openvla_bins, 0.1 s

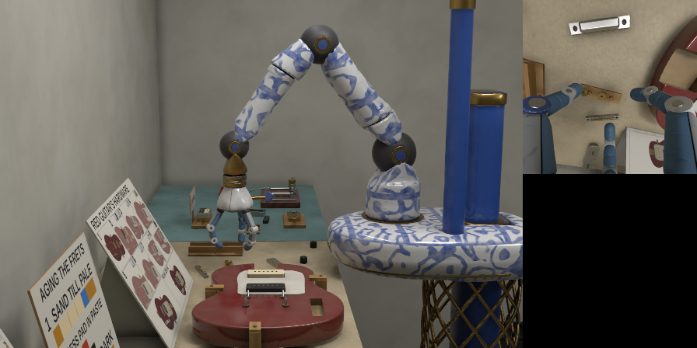R -65 177 1882, 1 98 18, -25 18 -95, 74, tips 0 -52 147, 36 21 143, -36 20 143. Base. Camera 600, -1 -98 -19

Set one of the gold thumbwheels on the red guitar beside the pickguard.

124 133 141 128 132 128 96 128 131 126 125 126 127 131 126 127 128 128 128
